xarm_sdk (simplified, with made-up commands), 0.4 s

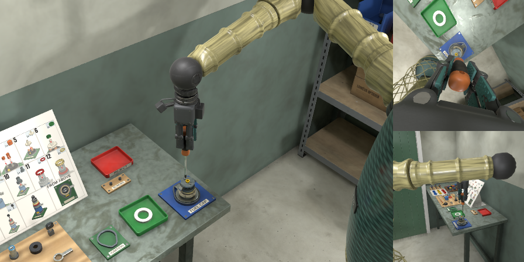R 638 -292 246, -3 -1 -100, 2 -100 1, 30. Camera 411 780 1201, 14 -75 -64, -98 -22 4
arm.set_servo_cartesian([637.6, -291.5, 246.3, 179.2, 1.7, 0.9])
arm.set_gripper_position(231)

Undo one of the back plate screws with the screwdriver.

arm.set_servo_cartesian([637.8, -291.3, 245.9, 178.8, 1.1, -46.4])
arm.set_gripper_position(163)
